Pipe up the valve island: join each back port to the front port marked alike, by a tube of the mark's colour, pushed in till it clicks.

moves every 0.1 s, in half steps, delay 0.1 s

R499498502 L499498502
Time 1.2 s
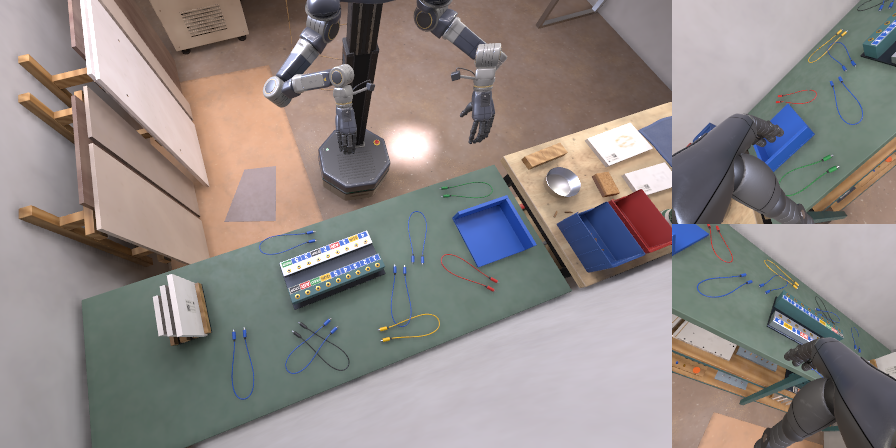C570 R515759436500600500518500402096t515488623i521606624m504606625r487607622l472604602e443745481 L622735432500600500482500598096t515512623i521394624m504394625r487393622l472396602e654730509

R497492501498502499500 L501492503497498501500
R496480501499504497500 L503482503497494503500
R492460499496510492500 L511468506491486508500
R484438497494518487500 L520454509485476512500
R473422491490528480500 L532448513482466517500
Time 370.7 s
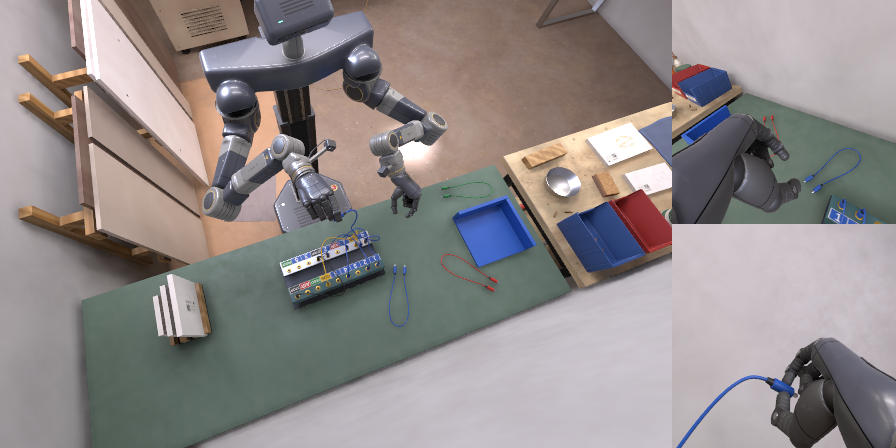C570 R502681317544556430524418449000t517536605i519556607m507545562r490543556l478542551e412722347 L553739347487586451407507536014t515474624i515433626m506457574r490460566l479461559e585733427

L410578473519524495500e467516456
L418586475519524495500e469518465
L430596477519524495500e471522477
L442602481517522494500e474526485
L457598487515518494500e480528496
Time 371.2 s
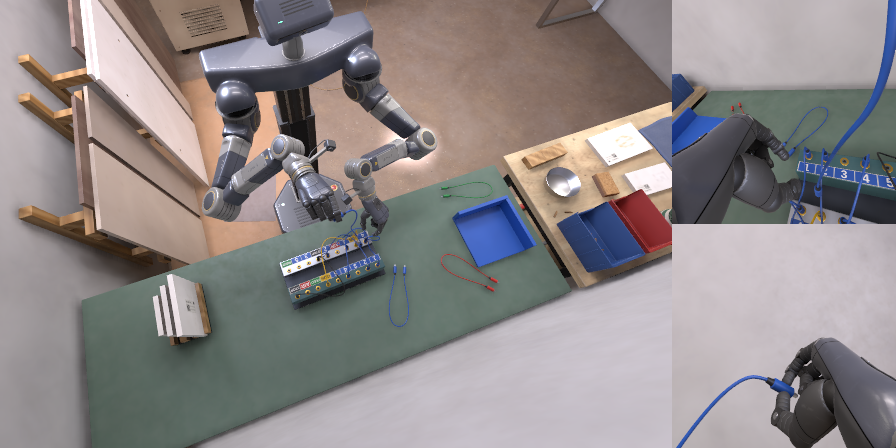C570 R502681317544556430524418449000t517536605i519556607m507545562r490543556l478542551e412721347 L530763339484594472419503558014t515474624i515433626m506457574r490460566l479461559e576738415

L470586492511514497500e486528504
L482562495505510498500e493520508
L491538500e498514508
L495516502
L497504501
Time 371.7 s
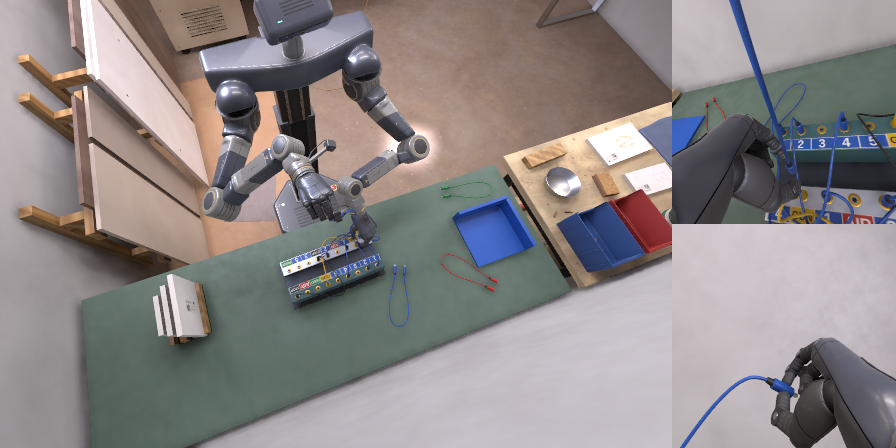C570 R502681317544556430524418449000t517536605i519556607m507545562r490543556l478542551e412722347 L523783337484597482426500567014t515474624i515433626m506457574r490460566l479461559e571743414

hold
hold
hold
hold
hold
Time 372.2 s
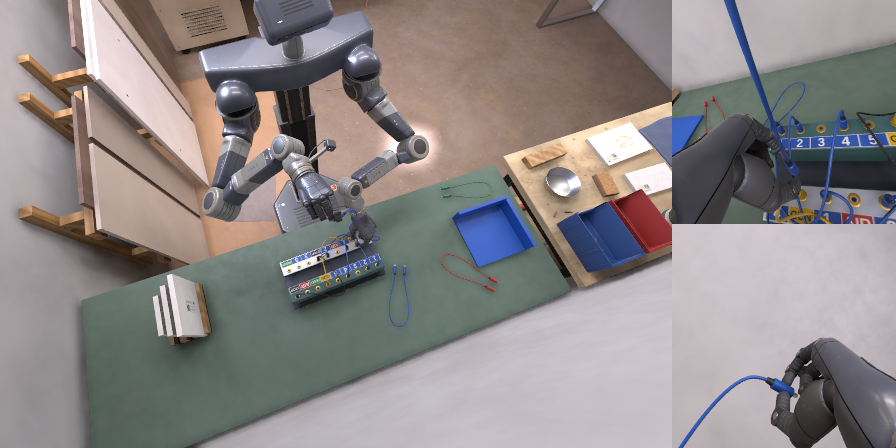C570 R502681317544556430524418449000t517536605i519556607m507545562r490543556l478542551e412722347 L523784337484597482426500567014t515474624i515433626m506457574r490460566l479461559e571744414

L499498502
hold
hold
L497500501
hold
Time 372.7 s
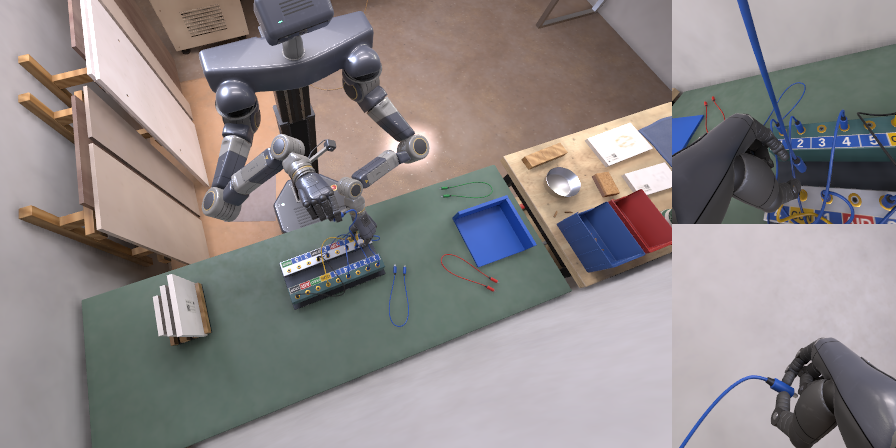C570 R502681317544556430524418449000t517536605i519556607m507545562r490543556l478542551e412722347 L523784337484597482426500567014t515474624i515433626m506457574r490460566l479461559e571744414

hold
Rt504518491
hold
hold
hold
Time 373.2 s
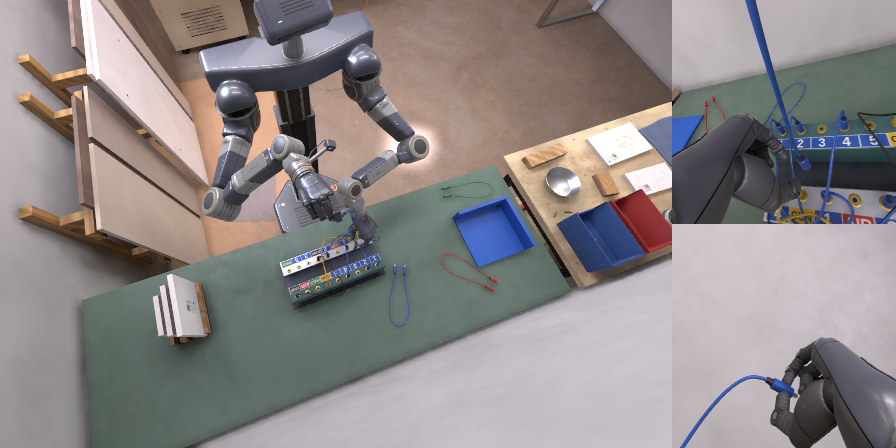C570 R502681317544556430524418449000t518535606i519556607m507545562r490543556l478542551e412722347 L523784337484597482426500567014t515474624i515433626m506457574r490460566l479461559e571744414

hold
hold
hold
hold
hold
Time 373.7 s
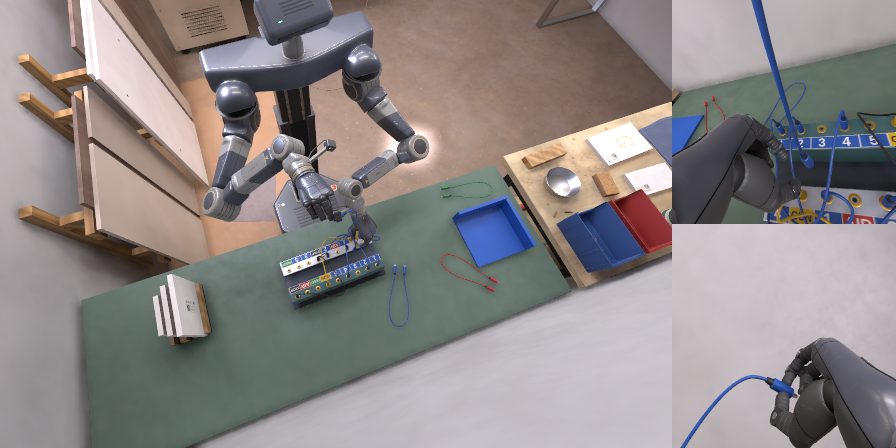C570 R502681317544556430524418449000t518535606i519556607m507545562r490543556l478542551e412722347 L523784337484597482426500567014t515474624i515433626m506457574r490460566l479461559e571744414

hold
hold
hold
hold
hold
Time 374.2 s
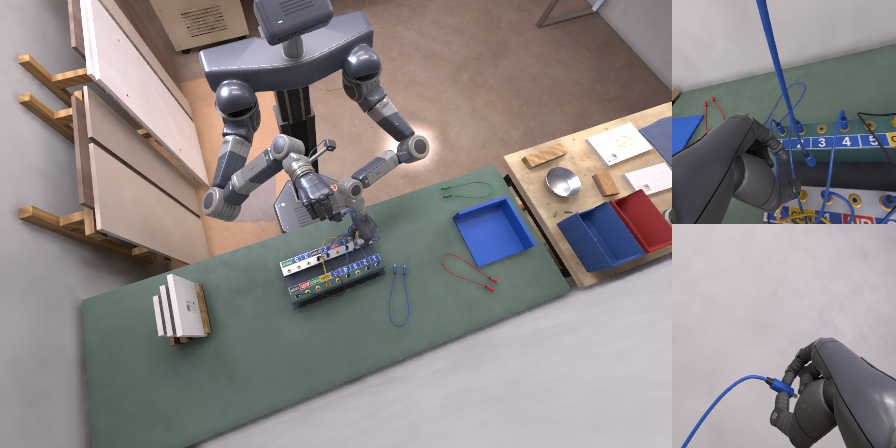C570 R502681317544556430524418449000t518535606i519556607m507545562r490543556l478542551e412722347 L523784337484597482426500567014t515474624i515433626m506457574r490460566l479461559e571744414

hold
hold
hold
hold
hold
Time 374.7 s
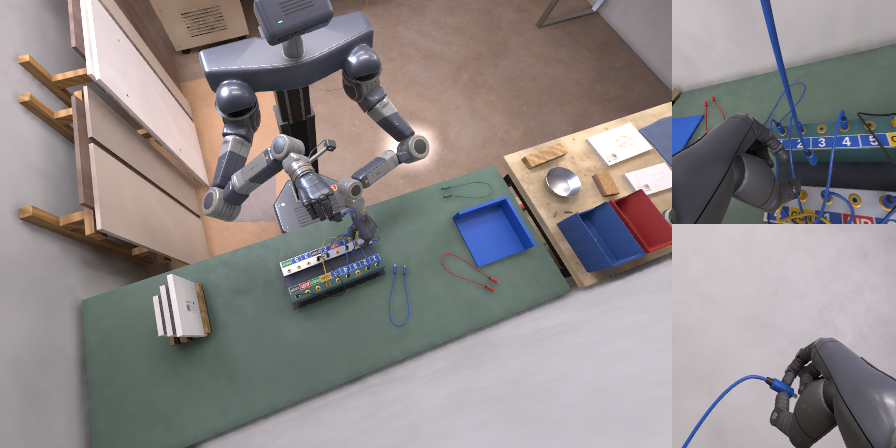C570 R502681317544556430524418449000t518535606i519556607m507545562r490543556l478542551e412722347 L523784337484597482426500567014t515474624i515433626m506457574r490460566l479461559e571744414

hold
hold
hold
hold
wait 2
L496500491501500503500
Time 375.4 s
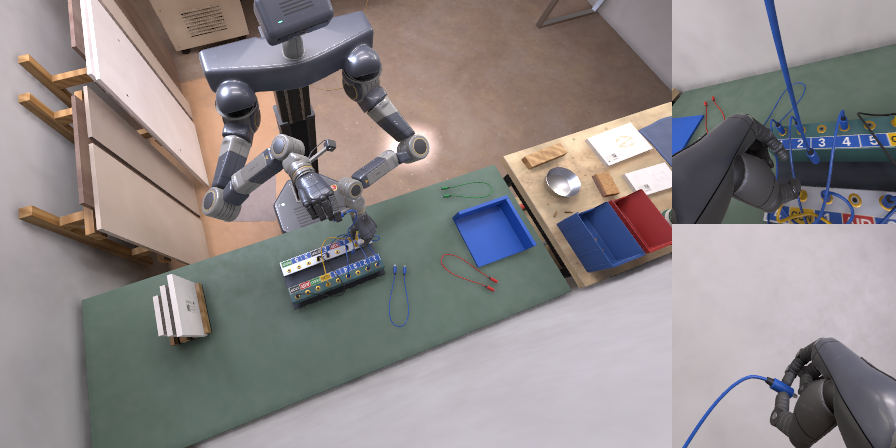C570 R502681317544556430524418449000t518535606i519556607m507545562r490543556l478542551e412722347 L523784337484597482426500567014t515474624i515433626m506457574r490460566l479461559e571744414

L496502482501500507500
L492502477500500509500
L489502475500500509500
L487502479
L484500484499500502500
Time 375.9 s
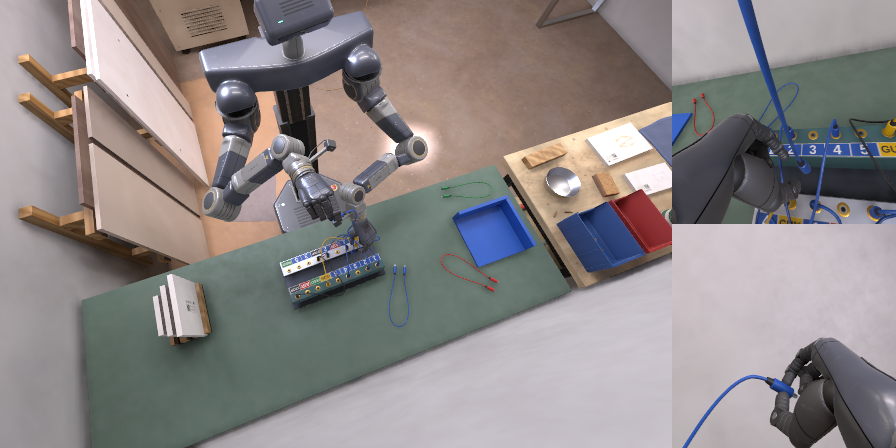C570 R502681317544556430524418449000t518535606i519556607m507545562r490543556l478542551e412722347 L522784332477596482426495567014t515474624i515433626m506457574r490460566l479461559e570744413

L485498490
L490498492
L493498496
hold
hold
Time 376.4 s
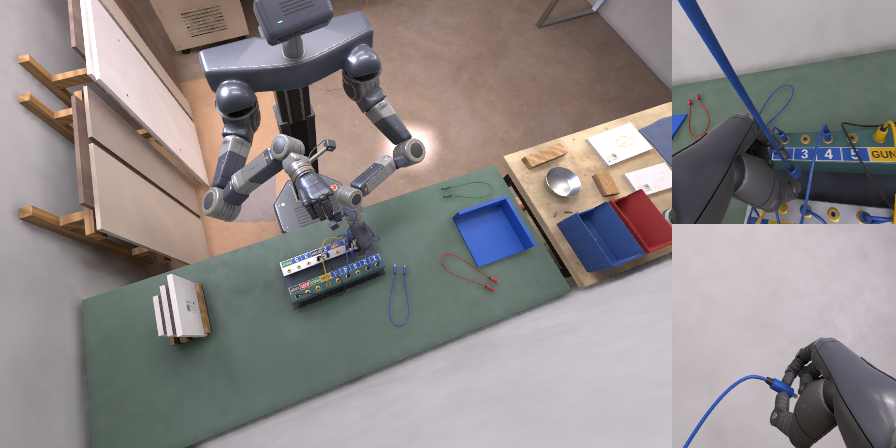C570 R502681317544556430524418449000t518535606i519556607m507545562r490543556l478542551e412722347 L519784329477596482426495567014t515474624i515433626m506457574r490460566l479461559e567744410

L496500500t500496500i500505500
L495500497t500495500i500506500
Li500506500
Lt499496500i500506500
Lt500496500i501506500
Lt500496500i501506500
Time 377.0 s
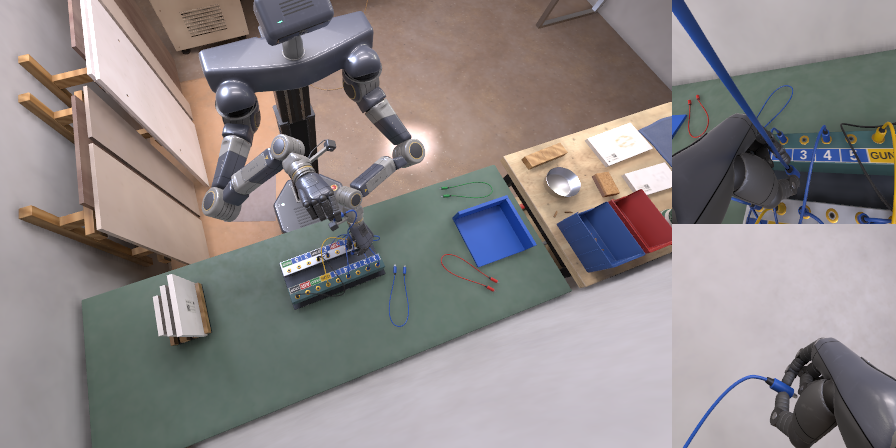C570 R502681317544556430524418449000t518535606i519556607m507545562r490543556l478542551e412722347 L519784329477596482426495567006t515469624i515439626m506457574r490460566l479461559e567744410

Lt500496500
Lt500496500
Lt500496499i501505498
Lt501492497i502511496m500500497r500500497l500500498
Lt501490496i502513495
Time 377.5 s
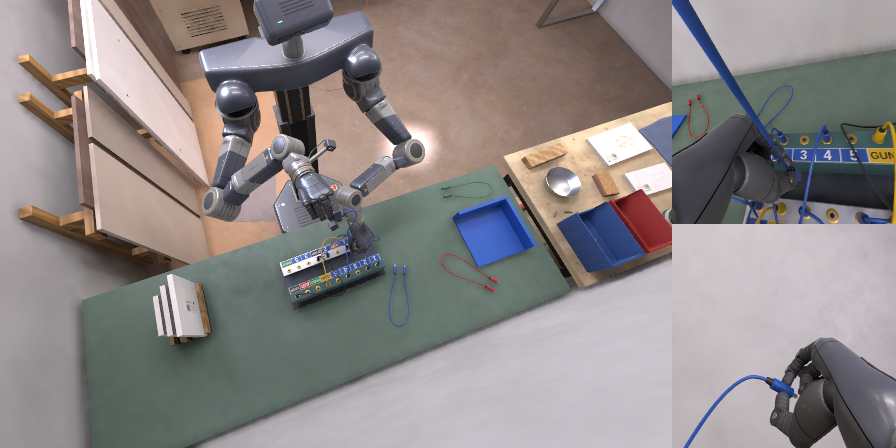C570 R502681317544556430524418449000t518535606i519556607m507545562r490543556l478542551e412722347 L519784329477596482426495567000t515464625i516444626m506457574r490460566l479461559e567744410

Lt501489496i502513495m500500497r500500497l501500497
Lt501488496m500500497r500500497
Li502513495m500500497r500500497l501499498
L497498501m500500497r500500497l500500498
R504496497 L498490499m500500497r500500497l500500498
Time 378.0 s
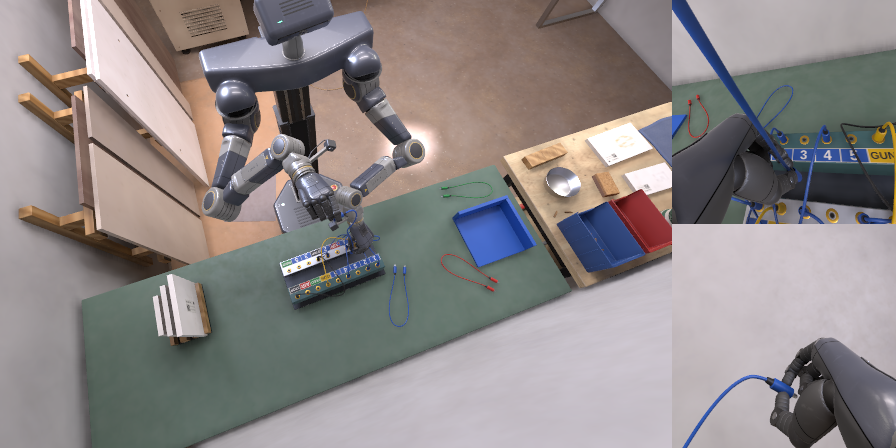C570 R502681317544556430524418449000t518535606i519556607m507545562r490543556l478542551e412722347 L519784329477596482426495567000t515464624i517447625m506457569r490460561l479460556e567744410

R514492492 L501478494499502497500m500500497l500500498e507480492
R532498483 L510468478499502493500m500500497r500499497l500499498
R549512474 L520464463500502491500
R554538468 L527476451500504491500m500499497l500499498
R554562468e534532505 L530496446501504489500
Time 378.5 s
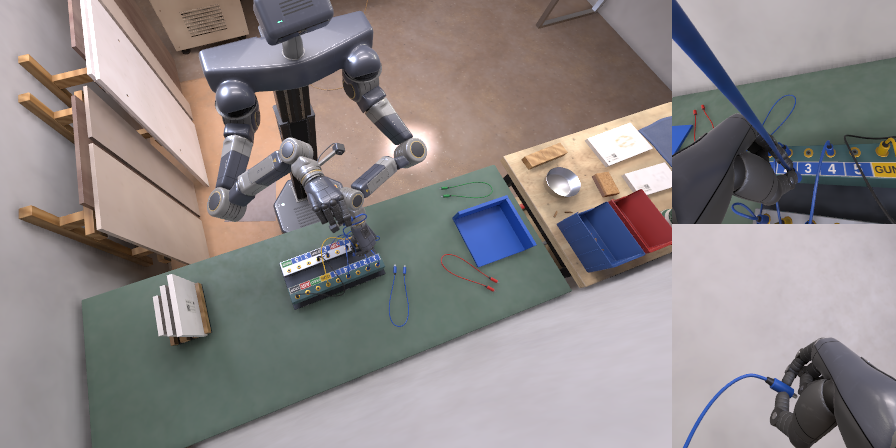C570 R511682312544556430524418449000t518535606i519556607m507545562r490543556l478542551e420722346 L523777322481597482427498568000t515464624i516447625m507456565r490459557l479459553e567737405

R540574477e518540508 L523520455500502491500r499499499
R523572488e510542510 L514538471498502495500
R509554496e506534510 L505542487
R503532499e503520506 L499536497r500498499l500499499
R499516502 L497526501
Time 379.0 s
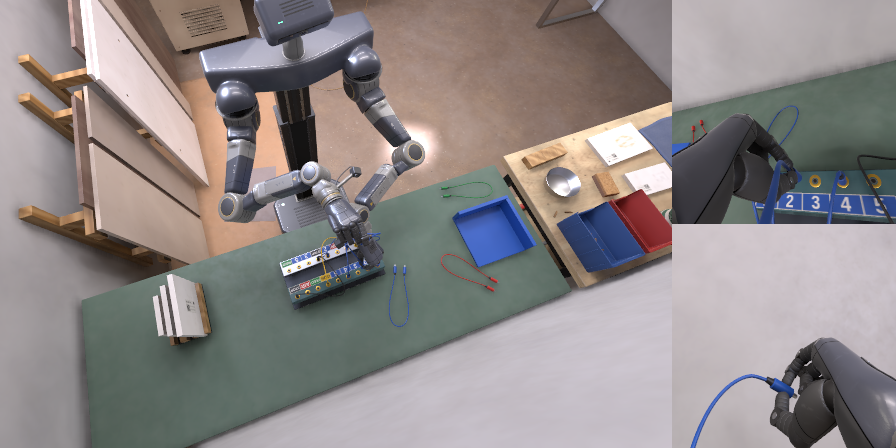C570 R520698307544556430524418449000t518535606i519556607m507545562r490543556l478542551e421731348 L528784313486598483429502570000t515464624i516447625m507455563r490458556l478459551e564738403

L499516502
L497506501
hold
hold
hold
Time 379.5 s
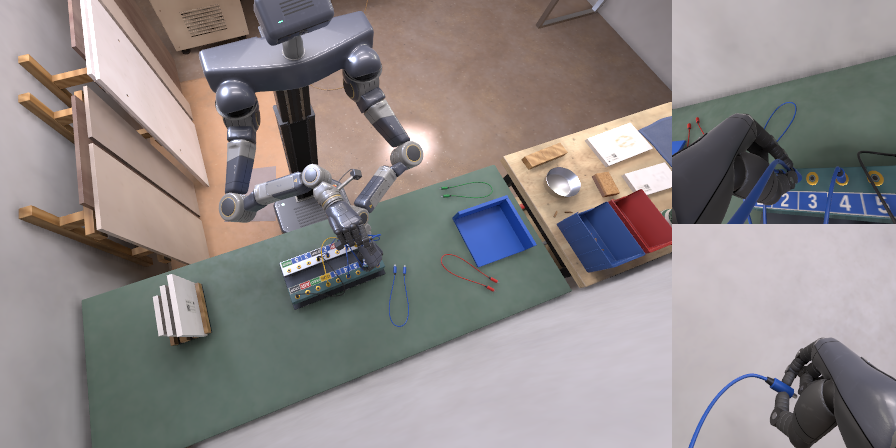C570 R520701307544556430524418449000t518535606i519556607m507545562r490543556l478542551e421732349 L528788313486597483429502570000t515464624i516447625m507455563r490457556l478458551e564740404

hold
L494502499
L487504495
L484506491
L483508490
L488506493
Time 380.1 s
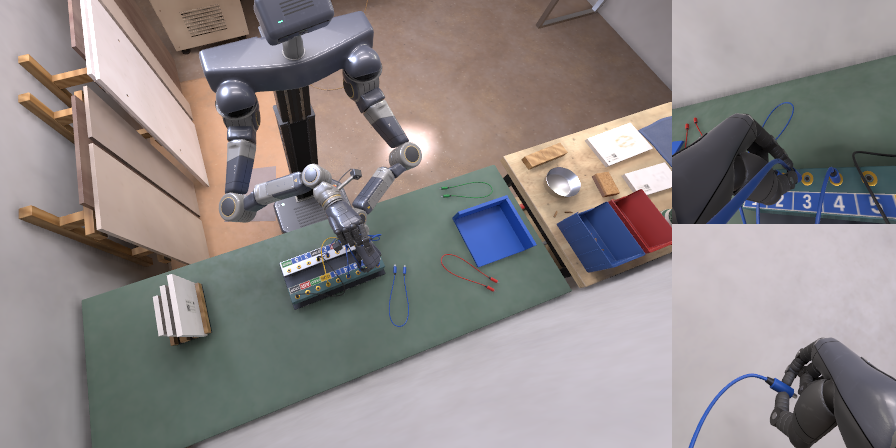C570 R520700307544556430524418449000t518535606i519556607m507545562r490543556l478542551e421732349 L527789312486597483429502570000t515464624i516447625m507455563r490457556l478458551e562740402

L492504498
L496502500
hold
hold
hold
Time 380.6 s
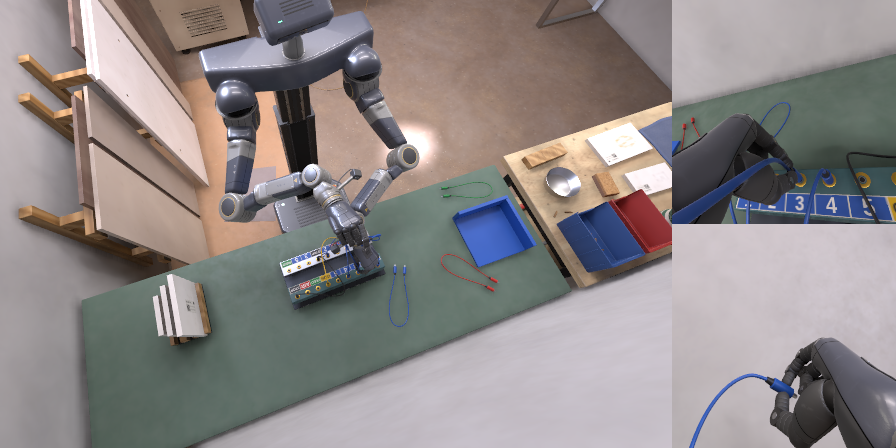C570 R520700307544556430524418449000t518535606i519556607m507545562r490543556l478542551e421732349 L525790311486597483429502570000t515464624i516447625m507455563r490457556l478458551e560740401

hold
L497502501
L497506501
L497508501501500498500
L499510502
L498514503
L498520503e502502501
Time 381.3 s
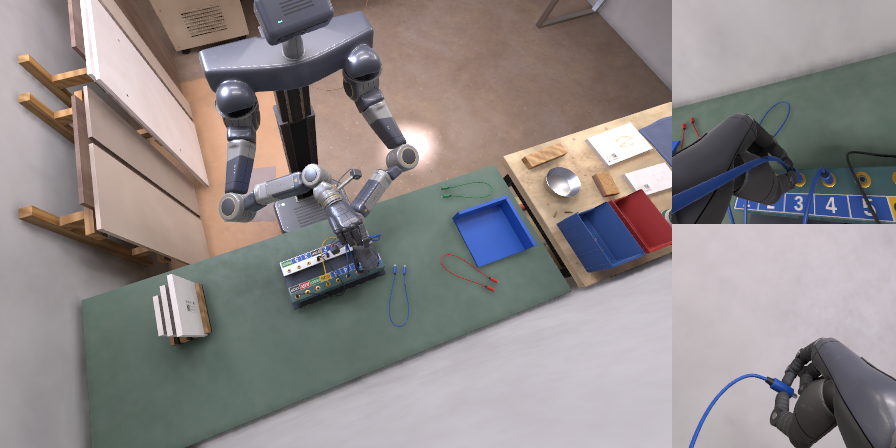C570 R520700307544556430524418449000t518535606i519556607m507545562r490543556l478542551e421732349 L525791310487598483429502570000t515464624i516447625m507455563r490457556l478458551e560740401

L498522503
L498524503503500499500
L498524503
hold
hold
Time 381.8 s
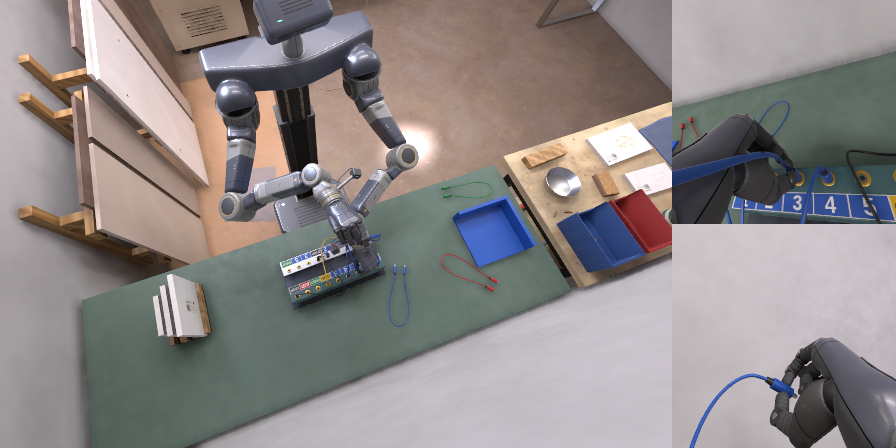C570 R520700308544556430524417449000t518535606i519556607m507545562r490543556l478542551e421732349 L525793310487597482429503570000t516464624i516447625m507455563r490457556l478458551e560740401

L497526505
L497532505
L497538505
L498540508t500490497i502510496
L497526505t500492498i501508498r500500501l501501501
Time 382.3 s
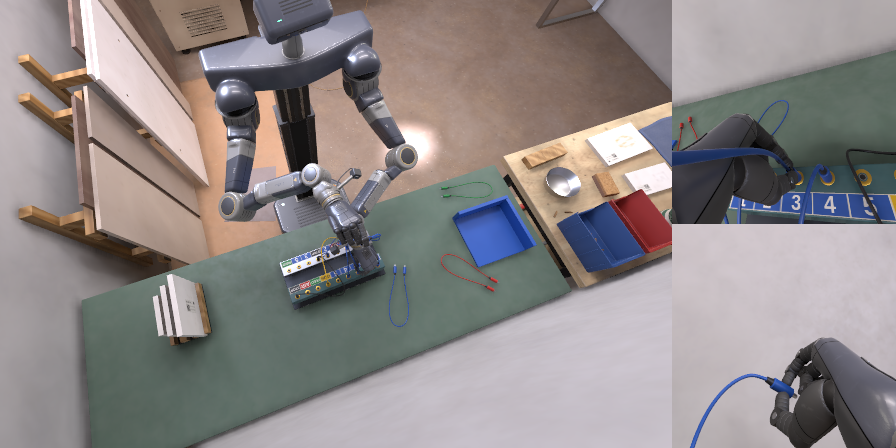C570 R520700308544556430524417449000t518535606i519556607m507545562r490543556l478542551e421732349 L525794310487597482429503570000t516464624i516447625m507455563r490457556l478458551e559741401

L495516504t499493498i501507498m500500502r500501502l501501502
L496504503
L496494503m500500503r500501503l500501502
L496494503
Lt501490497i502509496r500500501
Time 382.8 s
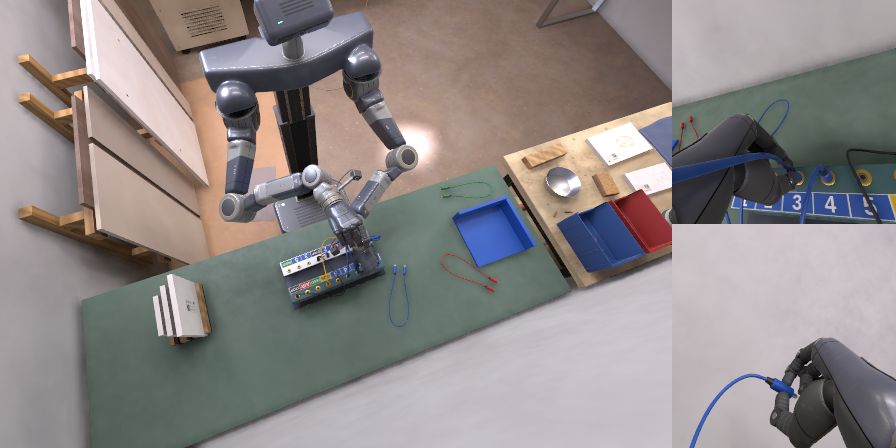C570 R520701307544556430524418449000t518535606i519556607m507545562r490543556l478542551e421732349 L525793310487598484429502570000t515465624i516447625m507456566r490458559l478459553e559741401

L496496503t501489497i502511496m500500499r500500499l501500500
L496496503t501488496i502512495r500499498l501499499
Lt501488496m500500498l500499499
Rt502517491i504483487 Lt500493498i501506497m500500501r500500501l500500501
Rt502516492i504483488 Lt500502500i500495500m500499504r500502504l501501504
Ri504484488 Lt500509500i499487500m500501505r500504505l501503505
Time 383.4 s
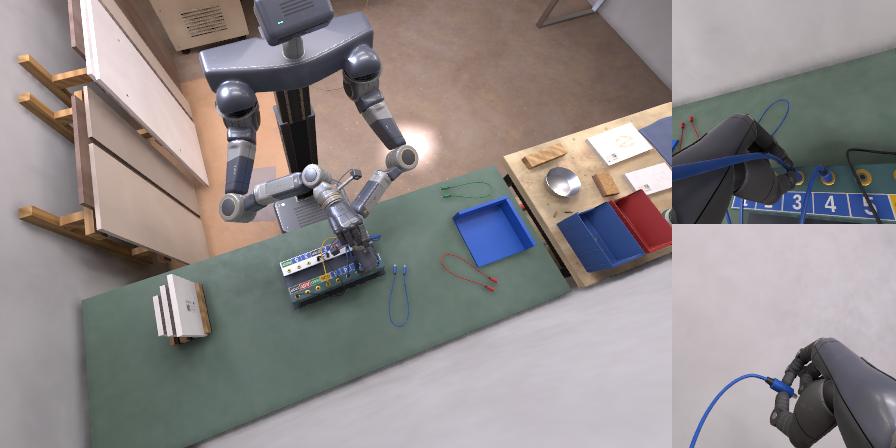C570 R520700307544556430524418449000t518535606i519556607m507545562r490543556l478542551e421732349 L525793310487598484429502570000t515464624i516446625m507455565r490457558l478459553e559741401

Lt500510500i499486500r500501506l500501505
Rt502515493i504484489 Lm500500502l500501504
Li499496500m500500502r500499503l500500502
Lt500501500
Lm499500502
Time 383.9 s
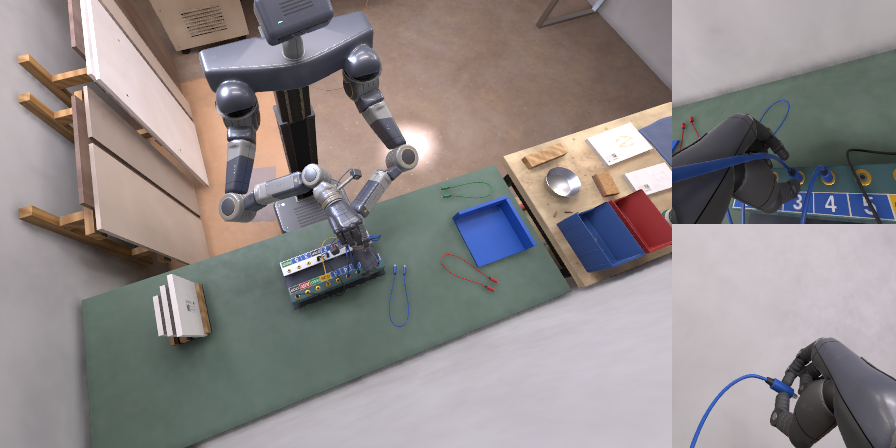C570 R520700307544556430524418449001t518535606i519556607m507545562r490543556l478542551e421732349 L525793311487598484429502570015t515474624i515432625m507456570r490459565l479461559e559741401

Lm499500502
Lm500500502
Ri503485489 Lm500500502
Lm500500502
L502494505
R495500502i503485489 L506484510
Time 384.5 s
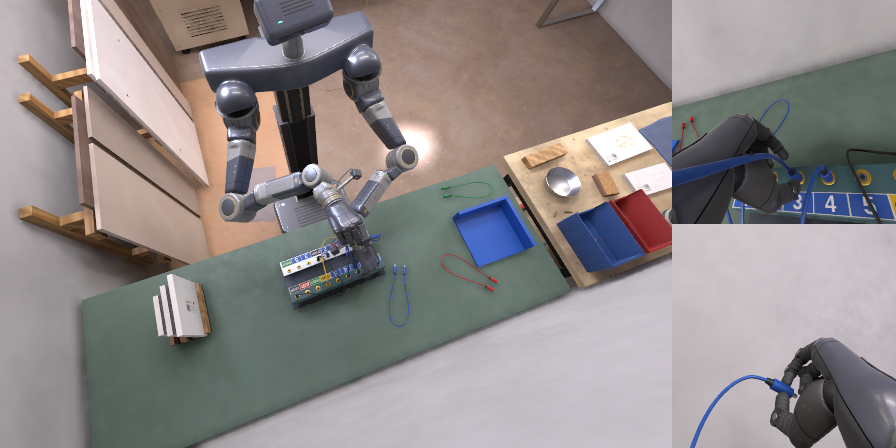C570 R520700307544556430524418449001t518535606i520556607m507545562r490543556l478542551e421732349 L525792311487598484429502570015t515474624i515432625m506456574r490460566l479461559e560741401

R486506504499502497500 L514468519498500503500e530490517
R476516507499504493500 L521450528496502507500e545488530
R455534511502506485500 L525430537493504517500e560494549
R439554514502510476500 L525416541490506526500e563500563
R429572516500516468500 L512406541486508538500e556506568
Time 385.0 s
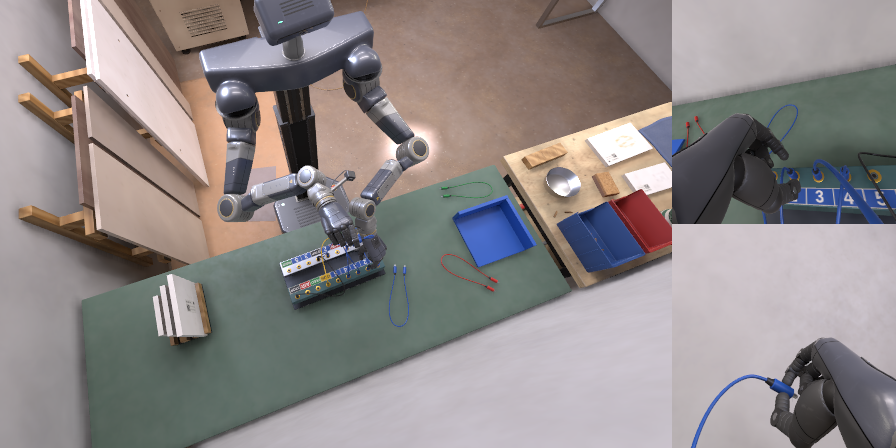C570 R514706309546553429515416448001t518535606i519556607m507545562r490543556l478542551e418738351 L531779318477595480430498571015t515474624i515432625m506456574r490460566l479461559e569739408

R424584517501520462500 L494400536484510546500e544514565
R429594517503520458500 L472404526482512549500e525520550
R438602513501520457500 L448412515481512551500e507526533
R450608511500520459500e495582616 L429428504482512549500e490532515
R462612511502520460500e505560601 L416444495480512548500e477538503
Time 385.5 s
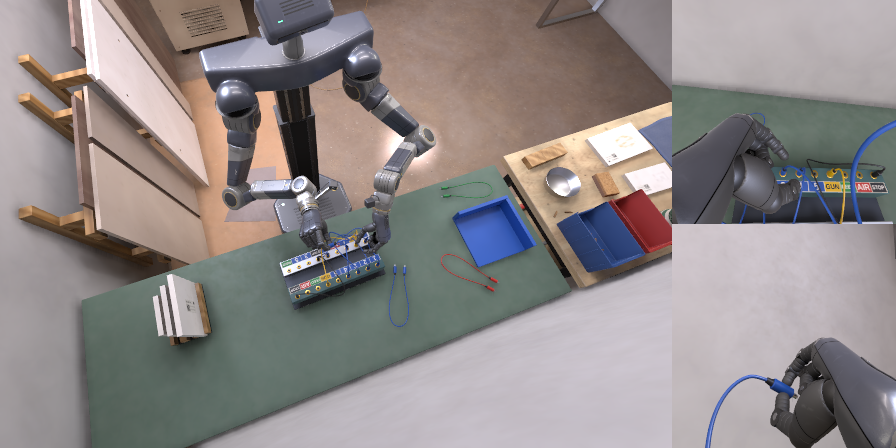C570 R495733313549534419469420448001t518535606i519556607m507545562r490543556l478542551e408772384 L520751324433568469444481581015t515474624i515432625m506456574r490460566l479461559e577744422

R473604508502518464500e510538577 L416462487483510543500e471538498
R481588505499514472500e511522550 L424480488488506534500e469536494
R488562505501508482500e510512524 L444496489493504521500e476528498
R494536503501504489500 L464504494494502510500e486518501
R495516502 L482502499e494510503
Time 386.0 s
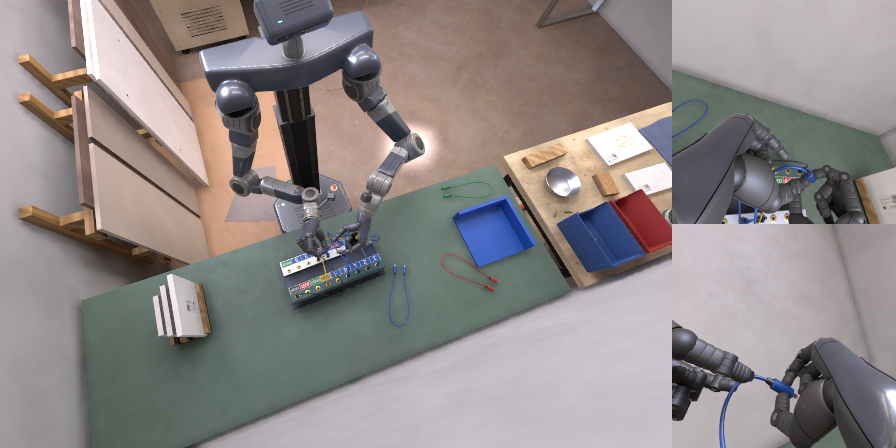C570 R491753314546524415447430452001t518535606i519556607m507545562r490543556l478542551e409779397 L503744321416544468455476586015t515474624i515432625m506456574r490460566l479461559e571751420

hold
L496500503500500500500
R495500502 L497502501
hold
hold
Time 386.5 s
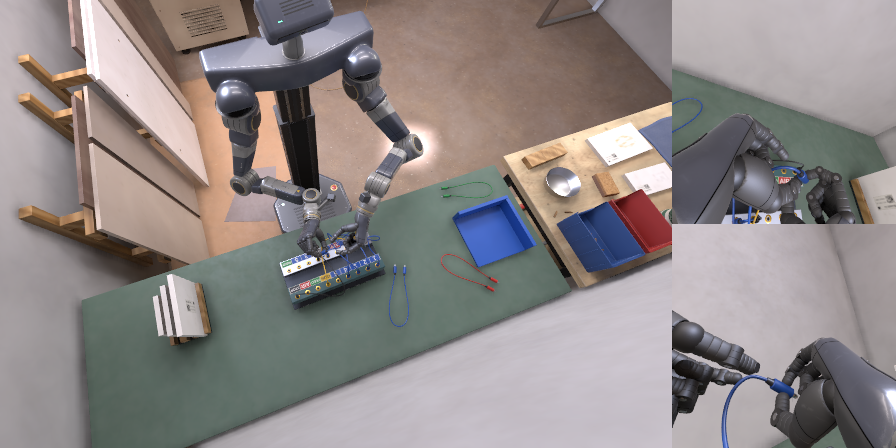C570 R491754314546523414446430452001t518535606i519556607m507545562r490543556l478542551e410779398 L502745321416543468455476586015t515474624i515432625m506456574r490460566l479461559e569753420

L491502500
L483506497501502503500
L478510495
L476510494
L478510495
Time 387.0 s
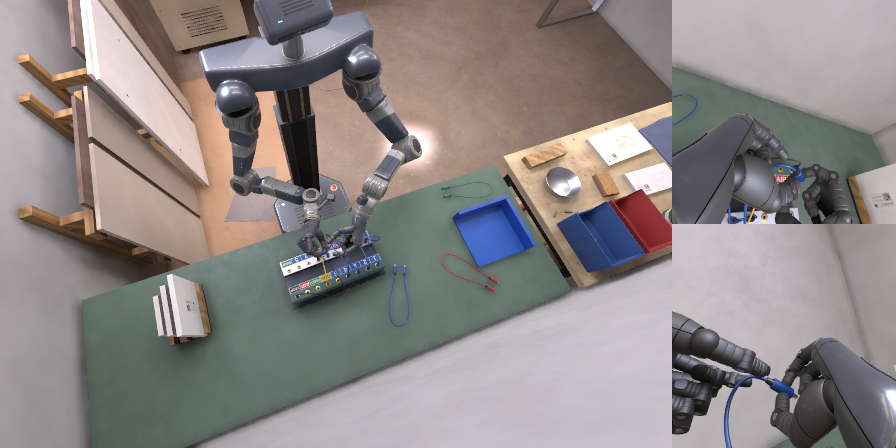C570 R491754314546523414446430452001t518535606i519556607m507545562r490543556l478542551e410779398 L499747320415542468456475586015t515474624i515432625m506456574r490460566l479461559e567753419

L480508496
L484506496
L488504498
L491502500
hold
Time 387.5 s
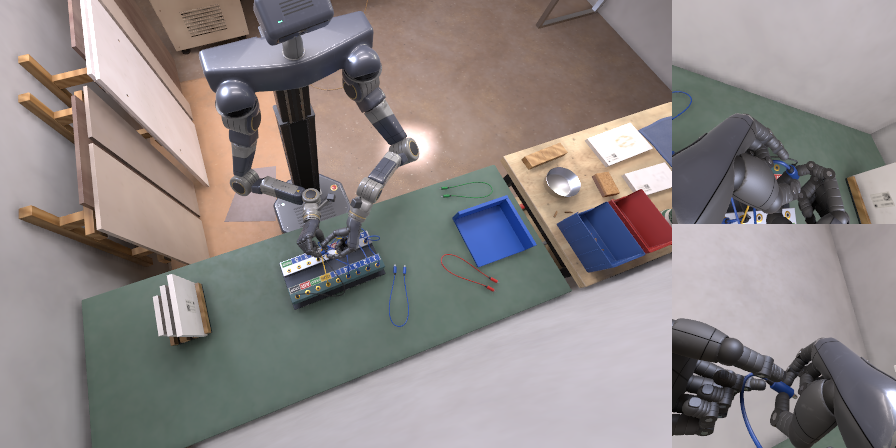C570 R491754314546523414446430452001t518535606i519556607m507545562r490543556l478542551e410779398 L496748318415542468456475586015t515474624i515432625m506456574r490460566l479461559e566754417

hold
hold
hold
hold
hold
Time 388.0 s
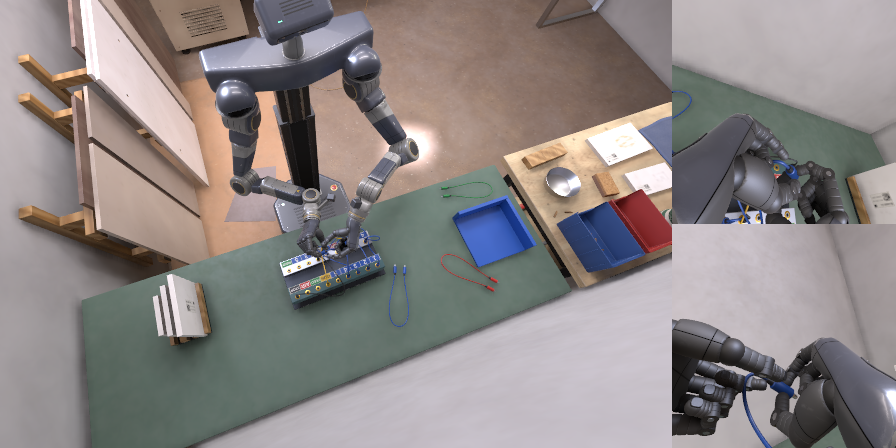C570 R491754314546523414446430452001t518535606i519556607m507545562r490543556l478542551e410779398 L495748318415542468456475586015t515474624i515432625m506456574r490460566l479461559e566754417

hold
hold
Rt502515492i503485490
Lt500496500i500504500
hold
L495500502t500496500i500505500
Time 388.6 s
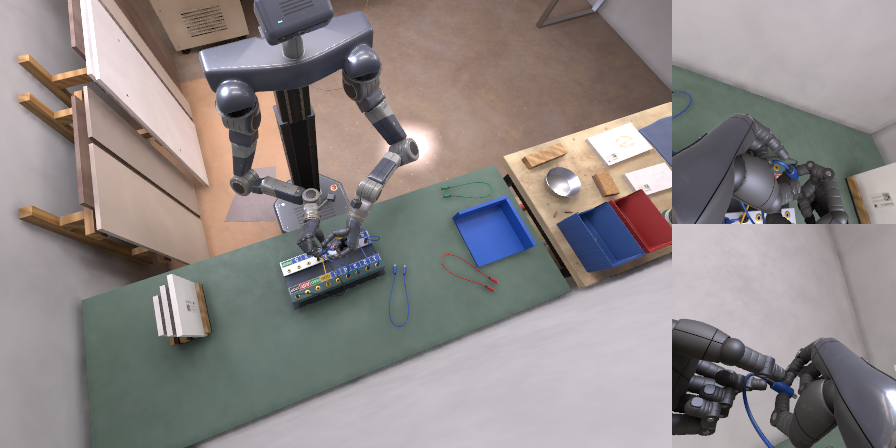C570 R491754314546523414446430452001t518535606i519556607m507545562r490543556l478542551e410779398 L495748318415542468456475586012t515473624i515433625m506456574r490460566l479461559e566754417

Lt500496500i500505500
Li501505500
Lt500497500i501505500
Lt500497500i501505500
Lt500497500i500504500
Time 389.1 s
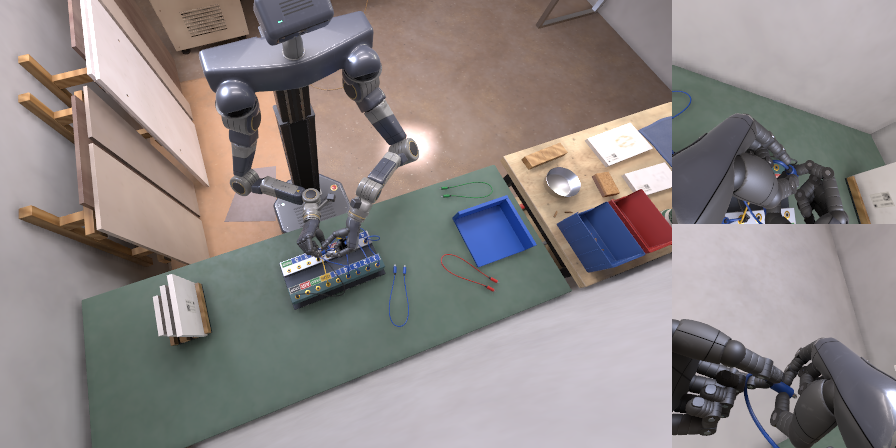C570 R491754314546523414446430452001t518535606i519556607m507545562r490543556l478542551e410779398 L495748318415542468456475586004t515468624i516440625m506456574r490460566l479461559e565754417

Lt500496500i500502500
Lt500496500i499500500
Lt500499500i501503499
Lt500496499i501509498m500500498r500500499l500500499
Lt500495498i501510497m500500497r500500497l501500497
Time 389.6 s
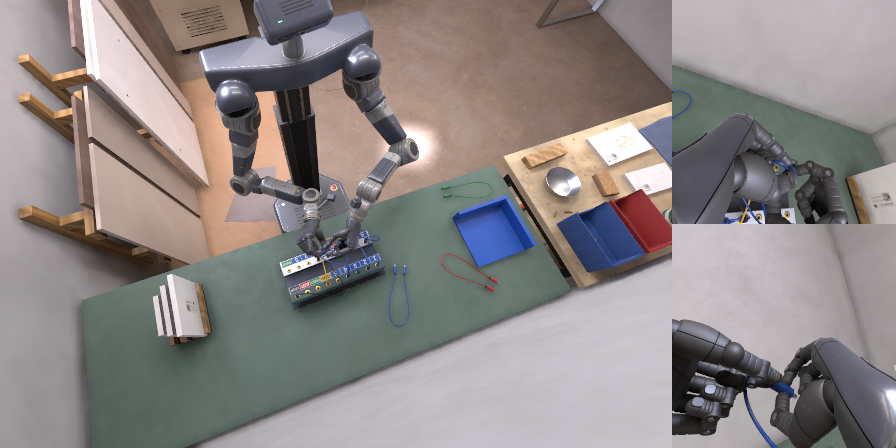C570 R491754314546523414446430452001t518535606i519556607m507545562r490543556l478542551e410779398 L495748318415542468456475586000t515464624i516442626m506456574r490460566l479461559e565754417

Lt500496499i501507498m500500497
Lt500495499i501507498m500500497r500500497
Lm500500497r500500497l500500498
Lt500494498i501507498m500500497l500500498
Li501508497m500500497r500500497l500499498
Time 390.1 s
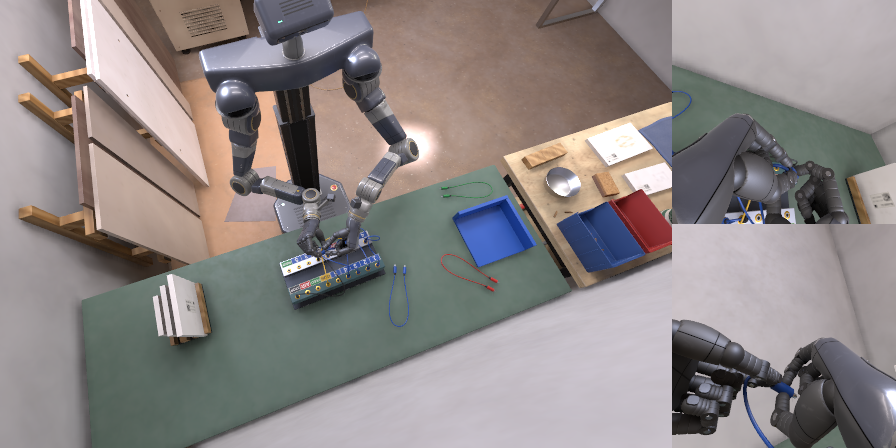C570 R491754314546523414446430452001t518535606i519556607m507545562r490543556l478542551e410779398 L495748318415542468456475586000t515463624i516445626m506456570r490460562l479461556e565754417

Li501508498m500500497r500499498
Li501507498l500499499
Lt501493498i502509497m500500498r499499499l500499499
Lm500500498r499499498l500499498
Lm500499498
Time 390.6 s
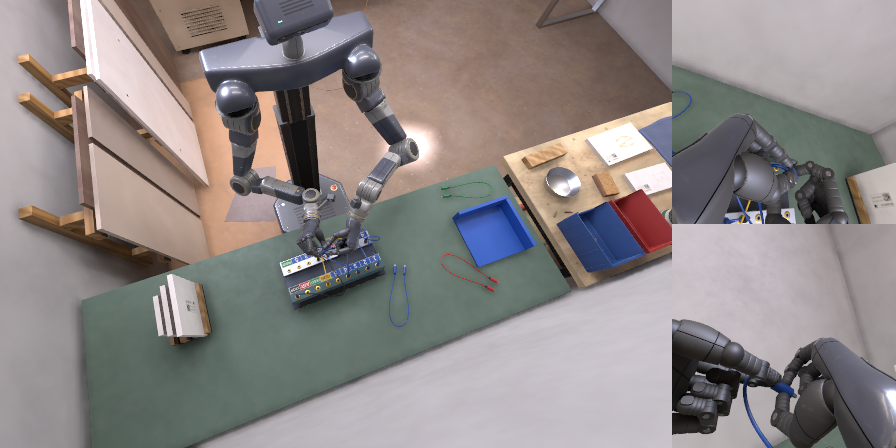C570 R491754314546523414446430452001t517535606i519556607m507545562r490543556l478542551e410779398 L495748318415542468456475586000t515463624i516445626m506456566r490459559l479460554e566754417

Lt501492498i501510497r500499498l500499498
Rt503516492 Lt501491497i501511496m500499498
Lr500499499
Rt502509496i501491495 Lt500493498i501509497
Rt500501500i500499500 Lt500494499i501507498m500501501
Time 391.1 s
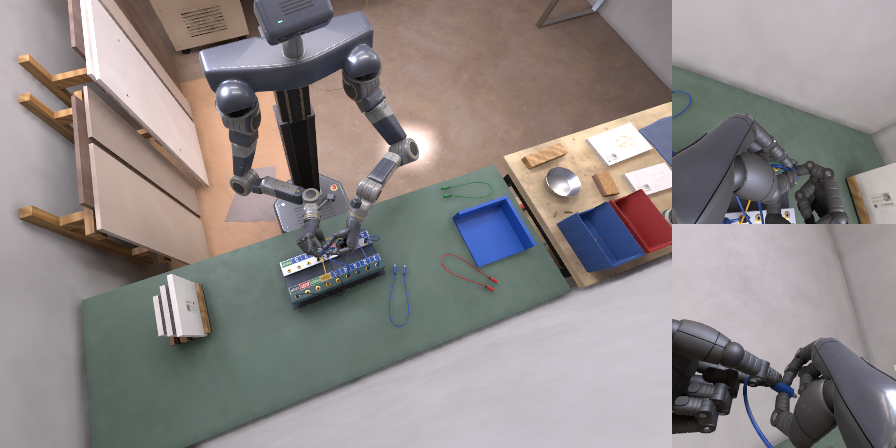C570 R491754314546523414446430452001t518535606i519556607m507545562r490543556l478542551e410779398 L495748318415542468456475586000t515463624i516445626m506455563r490457557l478458551e565754417

Rt500499500i500501500 Lt500495499r500500501l501500501
Rt500497500i500502500 Li501506498m500501502r500501502l501501502
Rt500496499i500503499 Lt501496499m500500503
Rt500493501i499508500m500499502r500499502l500499501 Li501505499m500500503r500501503l500501502
Rt500492500i499510500m500499506r500498504l500498504 L497500501t501497499m500500504l500501502
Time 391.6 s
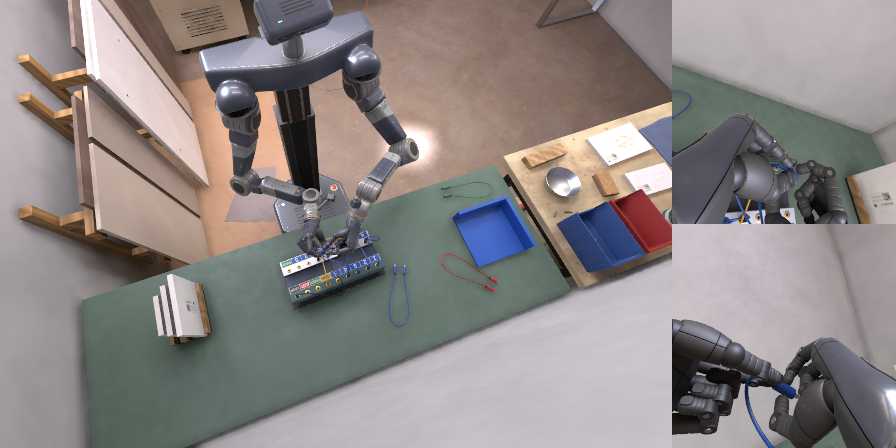C570 R491754314546523414446430452008t517530606i519561607m507545563r490543556l478542551e410779398 L495748318415542469456475586000t515464625i516445626m506456566r490459559l479459553e565754417

Rt500496500i499507500m500500507l501497504 Lt500497499i501504499m500501503r500501503l500501503
Ri499503500m500501507r500499506l501499505 Lm500501503
Rt500501500m500500506r500499505 Lr500500502
Rt500501500r500500504l500500502 Li500504499m500500502r500500502l501500501
Rm500499503r500500502l500500502 Ll501500501
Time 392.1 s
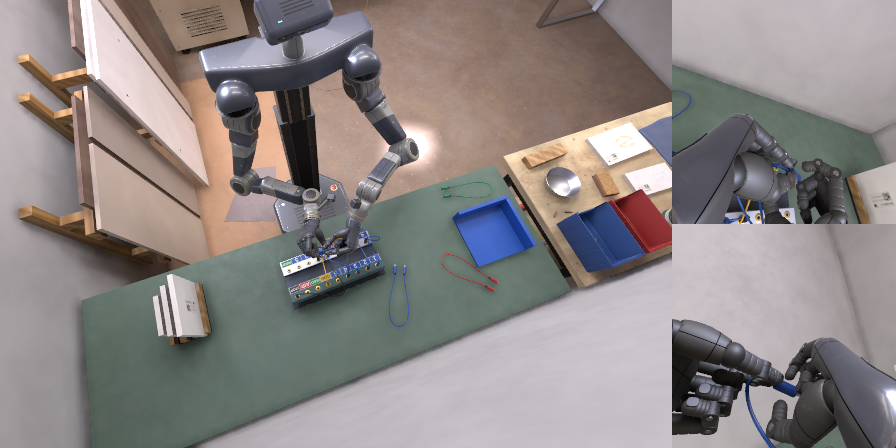C570 R491754314546523414446430452015t517526606i517568607m507544573r490540564l478540557e410779398 L495748318415542468456475586000t515464625i517445626m506457570r490459562l478461556e565754417

R493502505r500500502
R487502511l500500502 Lm500500501l500500501
R478502520r500500502
R471502527 Lr500500501
R471502527l501500501
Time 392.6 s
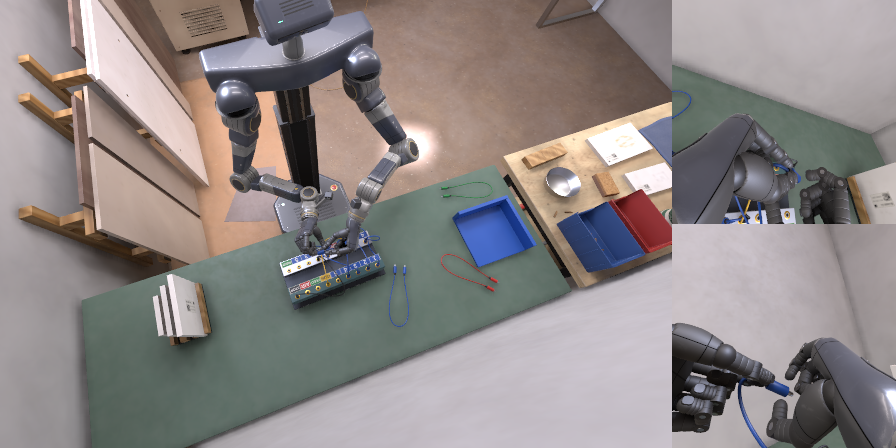C570 R488754317546524414446430452014t517526606i517568607m507543574r490540566l478539559e409780402 L495748318415542468456475586000t515464625i516445626m506457572r490459564l479461558e565754417

R476500523
R482500515
hold
hold
hold
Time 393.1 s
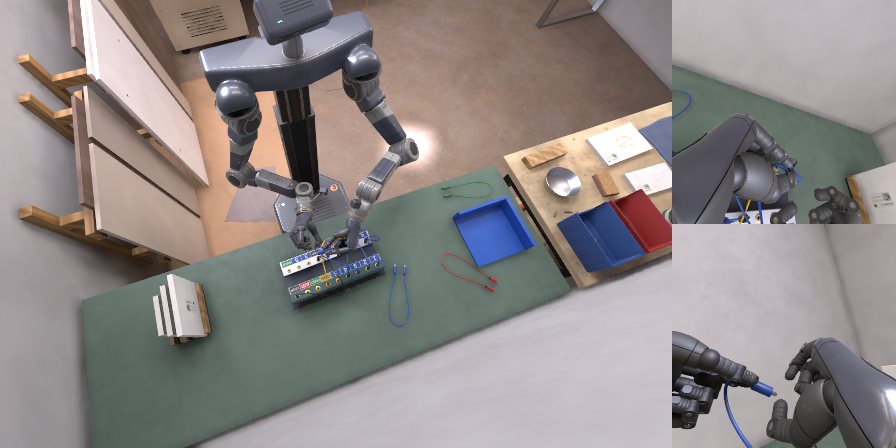C570 R484754320546523414446430452014t517526606i517568607m507543574r490541566l479539560e404780407 L495748318415542468456475586000t515464625i516445626m506457572r490459564l478461558e565754417

hold
R492488502
R485470498
R469448490
R451430484e497500501
R431422475e483494497
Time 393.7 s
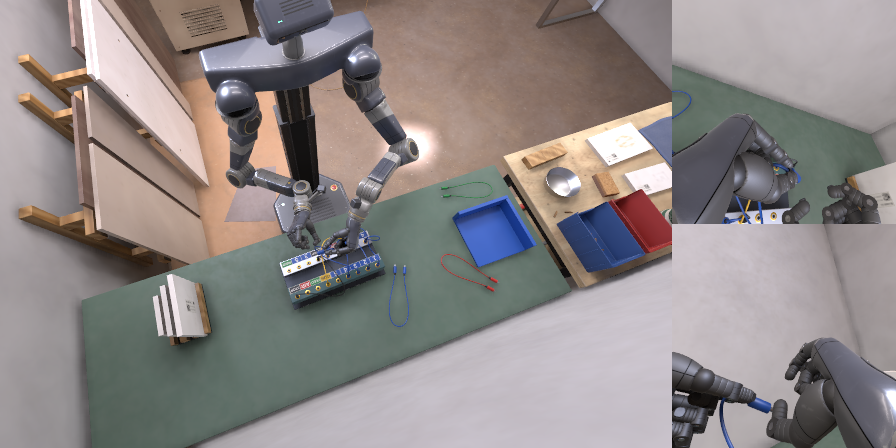C570 R481748319546524414446430452014t517526606i517568607m507543574r490541566l479539560e404780407 L495748318415542468456475586000t515464625i516445626m506457572r490459564l478461558e565754417

R415422468e468486487
R400430462504502497500e457480478
R392440460510504494500e449474472
R391448458519506490500e444462453
R394456457529508484500e440448435
